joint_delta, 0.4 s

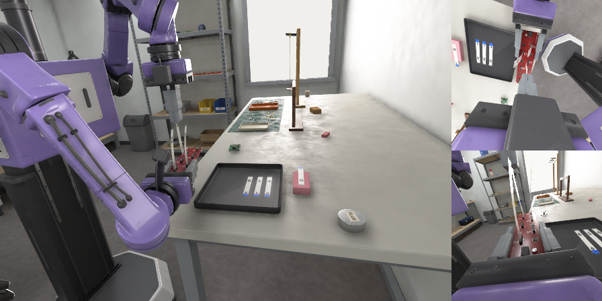R joints 111 0 4 80 115 -116 70, 496 -25 89, -26 97 0, 97 26 0, 49. L joints 152 -9 32 85 14 -79 -18, 486 -1 207, 0 0 -100, -97 -23 0, 0. Torso joints 664. Camera 816 -465 330, -39 85 -37, 92 38 -9

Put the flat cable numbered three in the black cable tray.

R501499500501500501499490 L517523491527498501495500
